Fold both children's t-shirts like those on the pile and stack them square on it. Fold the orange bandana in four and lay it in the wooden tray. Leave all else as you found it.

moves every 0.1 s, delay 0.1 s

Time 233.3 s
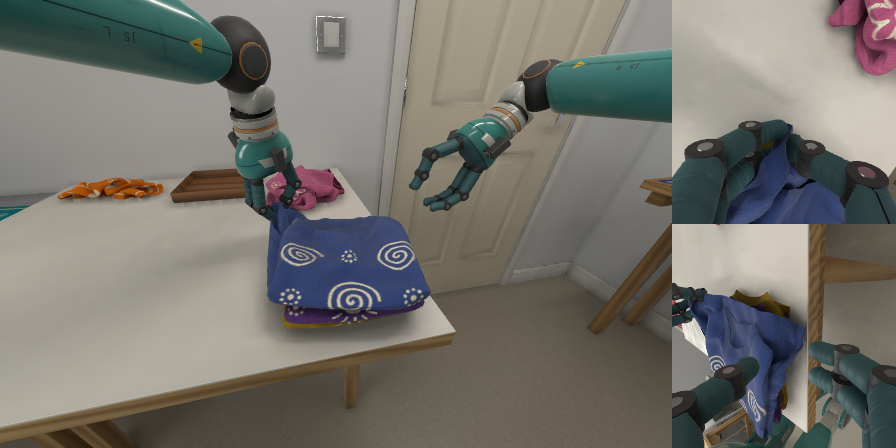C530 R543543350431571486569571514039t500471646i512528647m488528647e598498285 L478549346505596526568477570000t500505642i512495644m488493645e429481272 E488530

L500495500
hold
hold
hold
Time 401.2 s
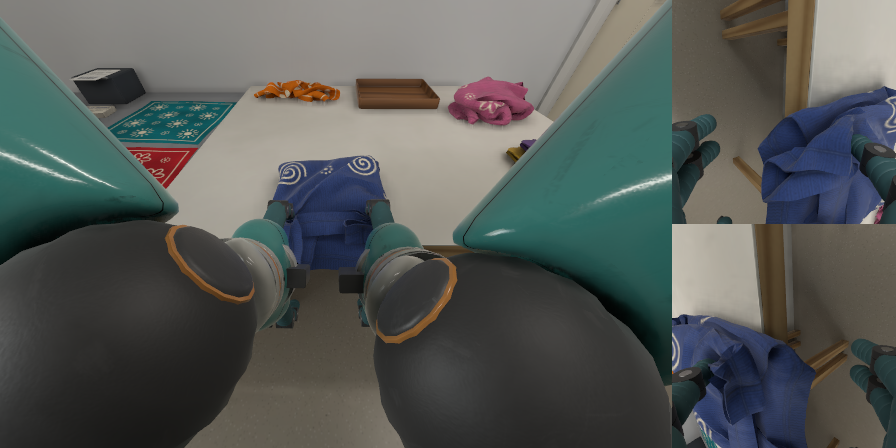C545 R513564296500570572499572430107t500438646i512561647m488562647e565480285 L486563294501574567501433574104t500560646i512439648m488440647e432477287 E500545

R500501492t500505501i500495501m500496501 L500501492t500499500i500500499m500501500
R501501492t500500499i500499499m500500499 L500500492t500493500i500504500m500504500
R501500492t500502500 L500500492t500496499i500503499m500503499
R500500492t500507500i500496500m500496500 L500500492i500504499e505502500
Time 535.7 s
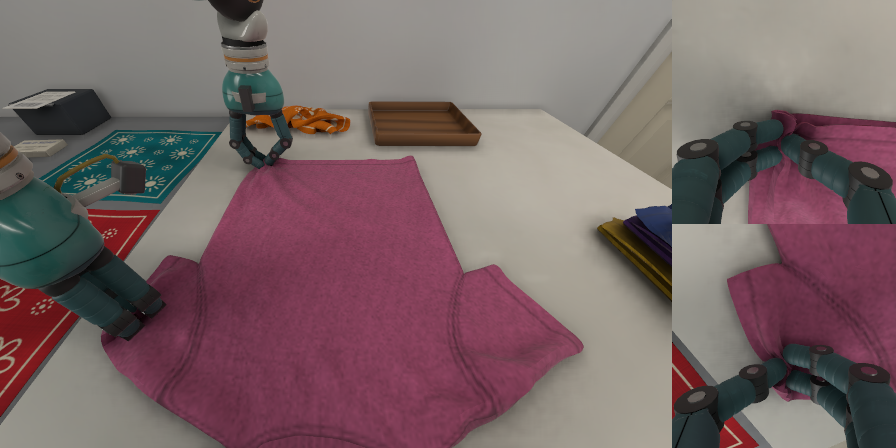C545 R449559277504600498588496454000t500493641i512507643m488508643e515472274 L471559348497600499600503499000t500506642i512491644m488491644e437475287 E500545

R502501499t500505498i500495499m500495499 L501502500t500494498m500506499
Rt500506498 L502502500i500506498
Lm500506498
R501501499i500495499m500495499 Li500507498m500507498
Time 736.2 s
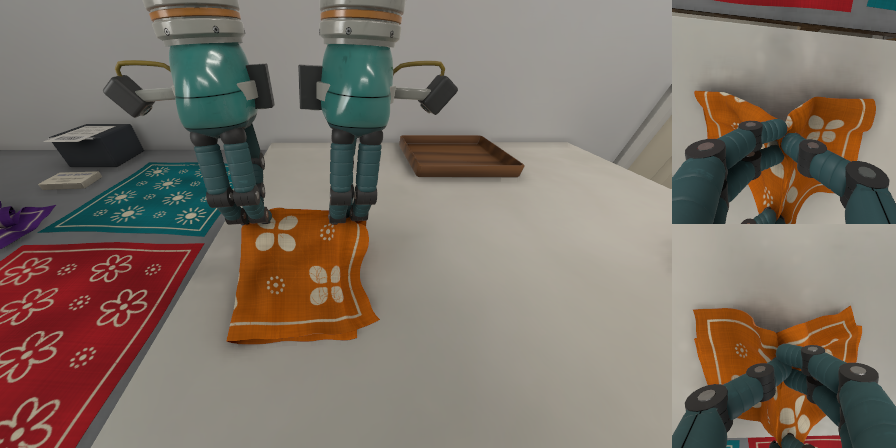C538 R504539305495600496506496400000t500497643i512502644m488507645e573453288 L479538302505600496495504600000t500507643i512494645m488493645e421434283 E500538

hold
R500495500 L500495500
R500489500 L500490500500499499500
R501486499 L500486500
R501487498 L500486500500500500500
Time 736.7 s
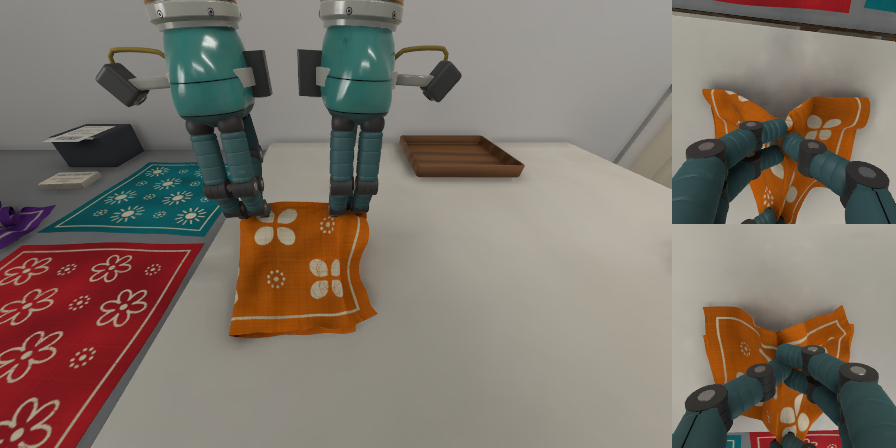C538 R504535305495600496506496400000t500497643i512502644m488507645e573451288 L479535302506600496494504600000t500507643i512494645m488493645e420433283 E500538

R500485499 L501484501
R500483500 L501483501e499489495
R500481500 L500482501
R501481500 L500481501
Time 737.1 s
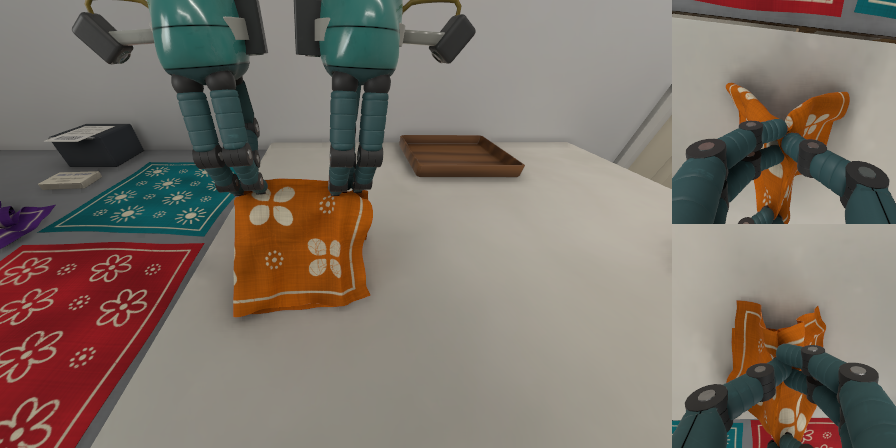C538 R504528304495600496506496400000t500497643i512502644m488507645e575447287 L480528302505600496495504600000t500507643i512494645m488493645e419429281 E500538

R500481500501501500500 L500480502501500500500
R500482499503501500500 L500481502503501500500
R501482500505502500500 L500482501505502500500
R501482500506503500500 L500483501506502500500
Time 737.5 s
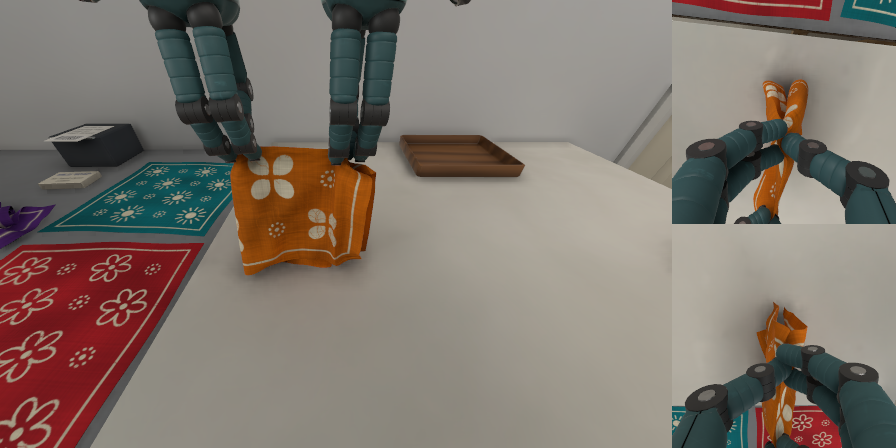C538 R504520304495600499505500400000t500497643i512502644m488507645e576442286 L480519303505600499495501600000t500507643i512494645m488493645e417424278 E500538

R500485499506502500500e502484494 L501485502506502500500
R500487500505502500500e501485495 L500486501505502501500
R500488501504502500500 L500488502505502501500
R501491500504502500500 L500491501504502500500
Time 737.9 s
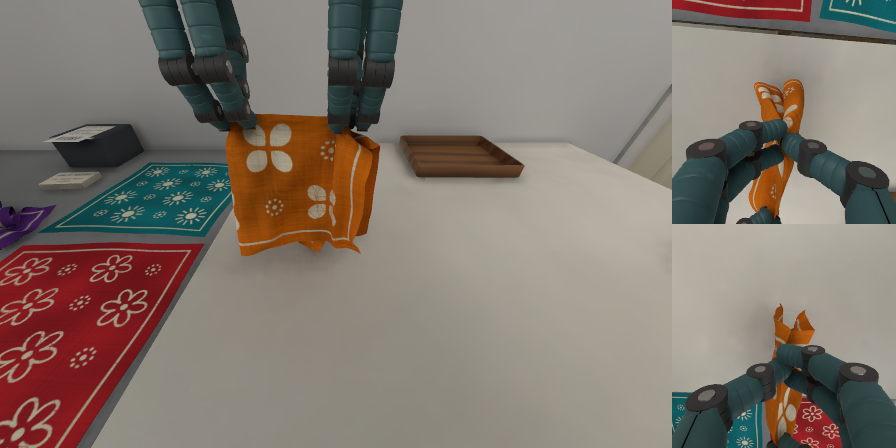C538 R504513305495600508501509400000t500497643i512502644m488507645e577435283 L480512304505600509499491600000t500507643i512494645m488493645e416418274 E500538

R500490501504502500500 L500490502504501500500
R500493501504502500500 L500493501504501500500
R500496500 L500496501
hold
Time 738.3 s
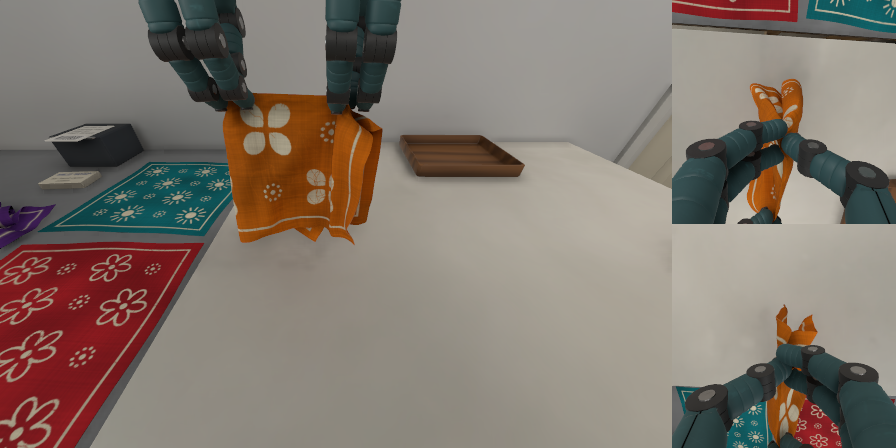C538 R504510305495599514499514401000t500497643i512502644m488507645e577432282 L480509305505599514501486599000t500507643i512494645m488493645e415416272 E500538

hold
hold
hold
hold
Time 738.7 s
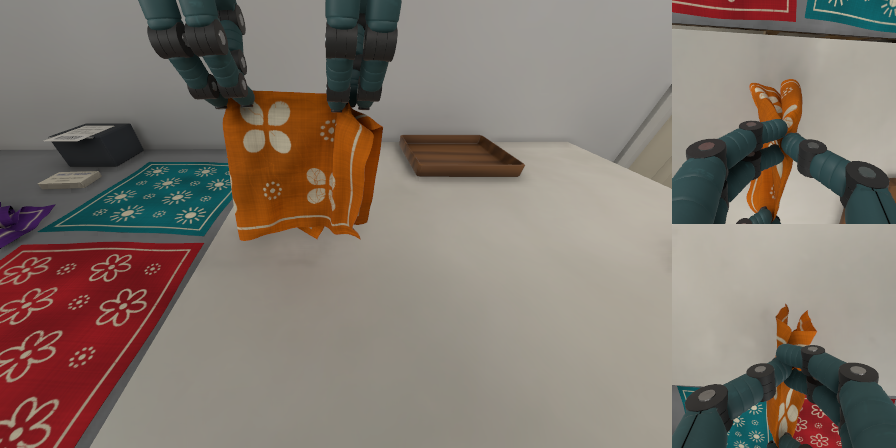C538 R504509305495599514499514401000t500497643i512502644m488507645e577432282 L480509305505599514501486599000t500507643i512494645m488493645e415416272 E500538

hold
hold
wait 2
R500501500500499504500 L500499500500500502500
R500503500499499507500 L501498500500500504500
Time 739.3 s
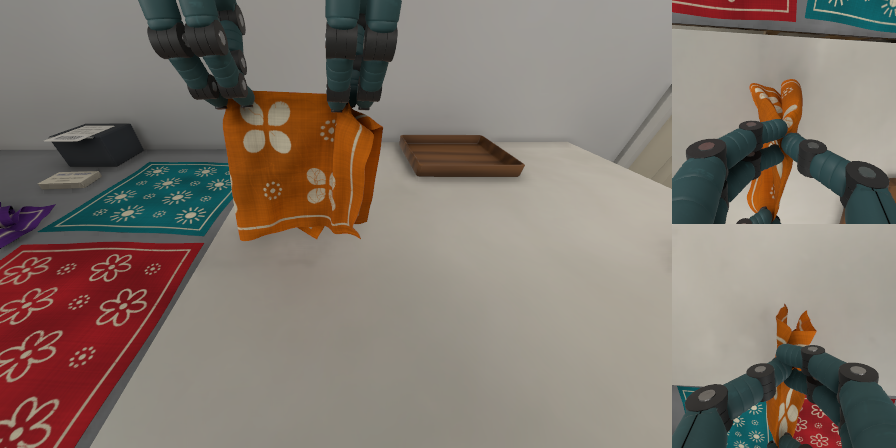C538 R504509305495599514499514401000t500497643i512502644m488507645e577432282 L480509305505599514501486599000t500507643i512494645m488493645e415416272 E500538

R501505500499499508500 L502496500499499506500
R500505500499500509500 L501496500499499506500
R499505500499500509500 L501496500500500506500
R498505500498499510500 L501496500500500507500
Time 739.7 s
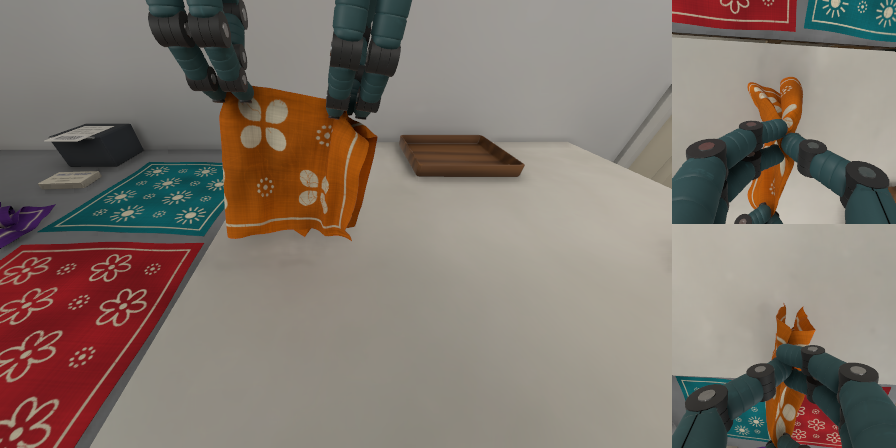C538 R504511305483598513498513401000t500497643i512502644m488507645e584436281 L480508305498599513501487599000t500507643i512494645m488493645e420415273 E500538

R498505500498499511500 L501495500499499507500
R498506500499499512500 L502495500499499508500e519493500
R498506500499499514500 L502494500499500509500
R497506500498499515500 L502494500499500509500
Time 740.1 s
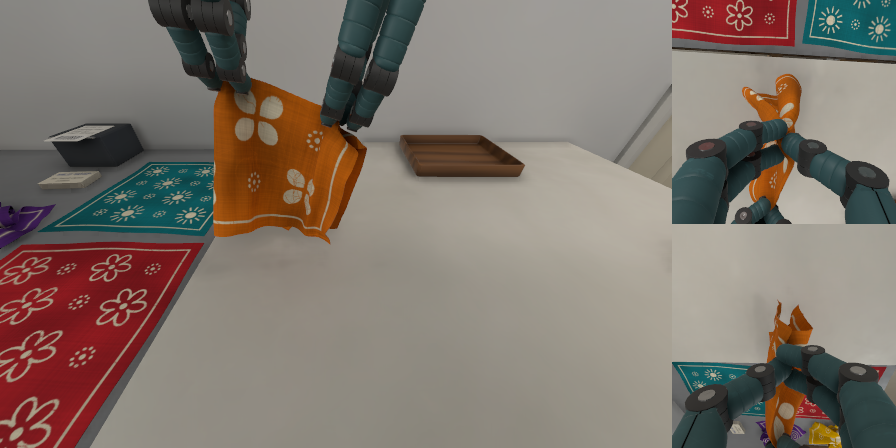C538 R503514305468594511497510401000t500497643i512502644m488506645e592441280 L480506305486598512502488599000t500507643i512494645m488493645e427412273 E500538

R496506500498499515500m500491497 L502494500499499509500
R495505500498499515500 L502494500499499510500
R495504500498499516500 L502494500499499511500
R495505500498499516500i500495498 L502494501499499511500
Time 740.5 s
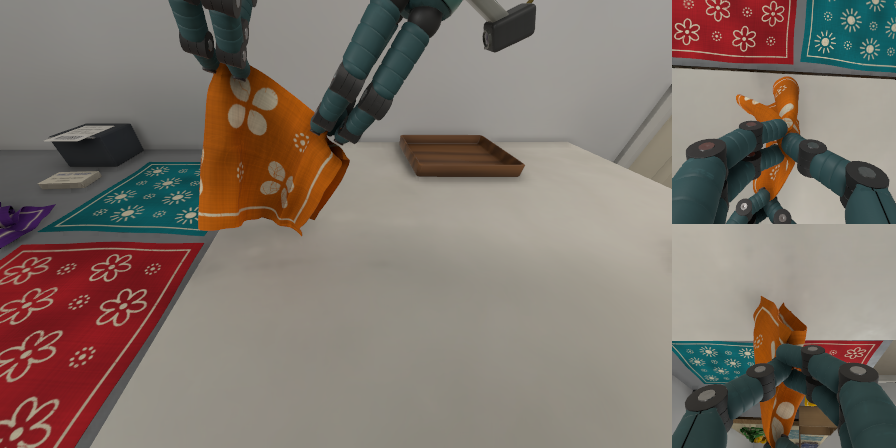C538 R500516305447584508497507400000t500497643i512502644m488506645e600450278 L480503305472595511503490599000t500507643i512494645m488493645e436411273 E500538

R494504500498499516500 L502495501499499510500
R493504500498499516500 L501495500499500510500
R493504500499499515500 L501495500500500509500
R493503500499499514500 L502495500500499509500
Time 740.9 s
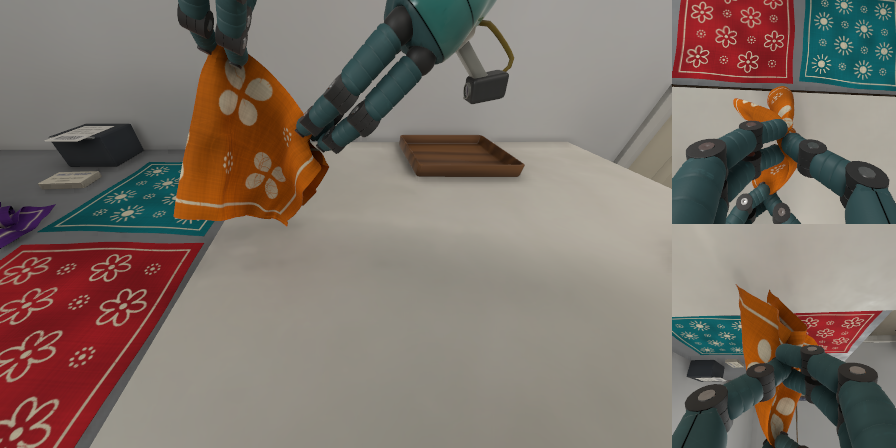C538 R497518305426567504497503400000t500497643i512502644m488505645e608464274 L481500305456589509504492600000t500507643i512494645m488493645e447411274 E500538

R493502500498499513500 L502495500499499508500
R494502500498499512500 L502496500499500507500
R494502500499499511500 L501497500500500507500
R494502500500500510500 L501497500500499506500
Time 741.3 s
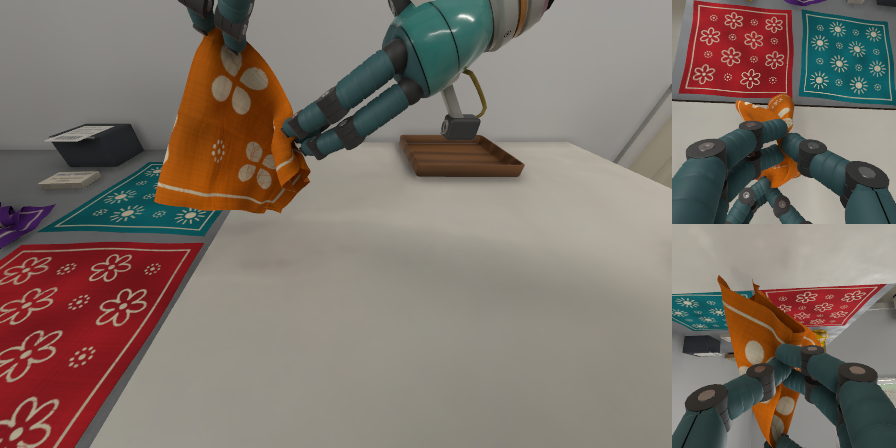C538 R494518305416554502498501400000t500497643i512502644m488505645e610473272 L481498305446584508504493600000t500507643i512494645m488493645e453412274 E500538

R494501500499500509500 L501497500499499506500
R494501500499499508500 L501497500499500505500
R496501500 L501499500500500503500
R499500500500500502500
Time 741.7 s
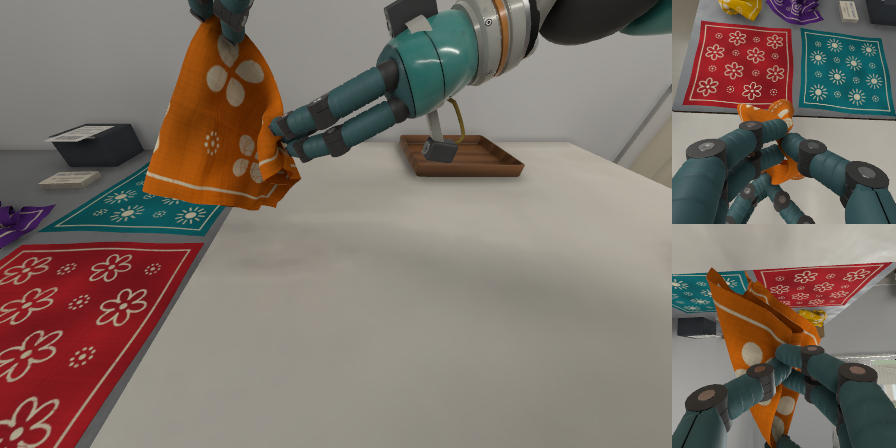C538 R491519305409542501499500400000t500497643i512502644m488505645e610484270 L481497305439579507503494600000t500507643i512494645m488493645e458414274 E500538

hold
hold
hold
hold
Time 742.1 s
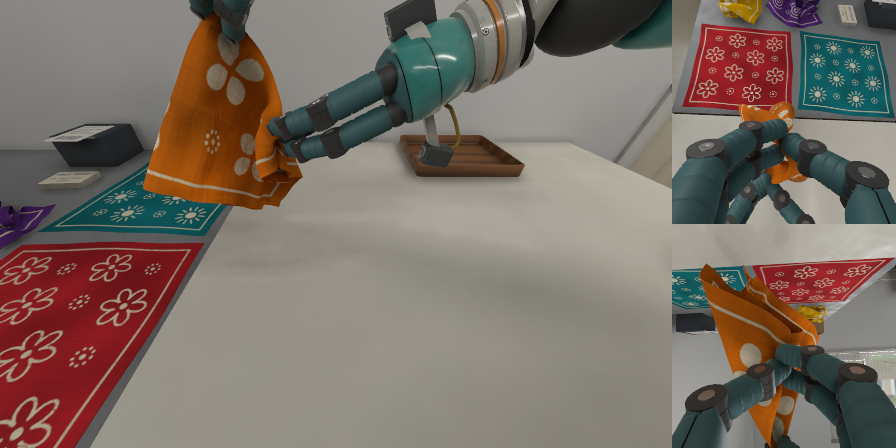C538 R491519305409540501499500400000t500497643i512502644m488505645e610486269 L482497305438578507503493600000t500507643i512494645m488493645e458414274 E500538

hold
hold
hold
hold
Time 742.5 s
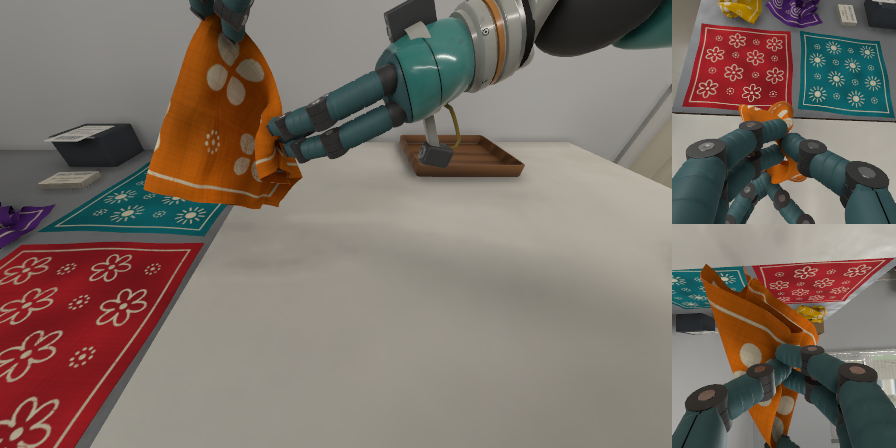C538 R491519305409540501499500400000t500497643i512502644m488505645e610486269 L482497305438578507503493600000t500507643i512494645m488493645e458414274 E500538

hold
hold
Rt500506498i500497499m500494498
Rt500499500i500503501m500499500
R500499500t500493502i500507502m500504501
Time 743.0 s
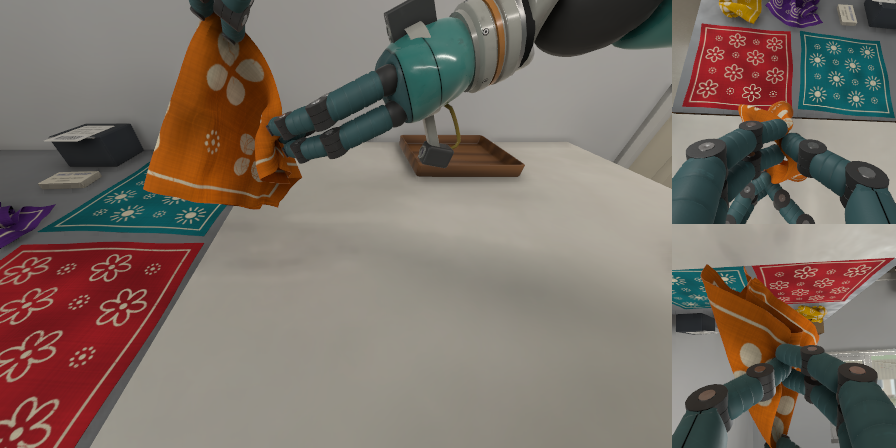C538 R491519305409540501499500400000t500497643i512502644m488505646e610486269 L482497305438578507503493600000t500507643i512494645m488493645e458414274 E500538

Rt500492502i500507502m500505501
R500500500t500492503m500505501
Rt500495501i500504501m500504500
R500500500i500503500m500503500
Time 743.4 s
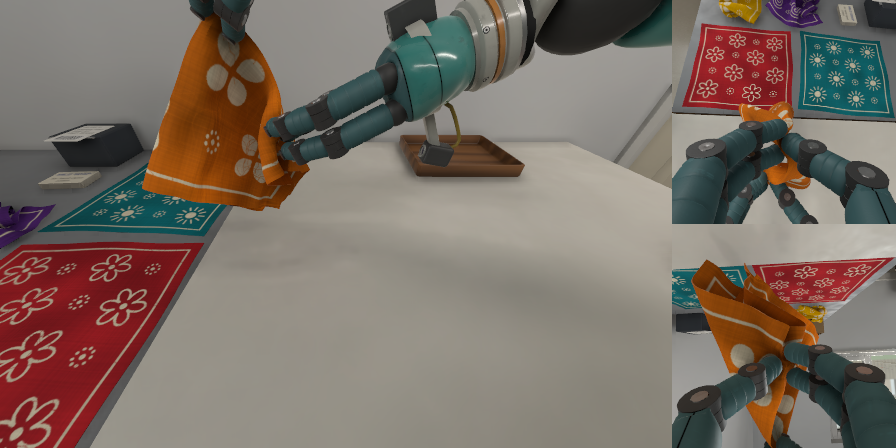C538 R491518305409540501499500400003t500489646i512509646m488510647e610485269 L482497305438578507503493600000t500507643i512494645m488493645e458414274 E500538

R501499500i500503500
Rt500497500i500504500m500504500
R502500500m500502500
R502500500t500494500i500506500m500506500
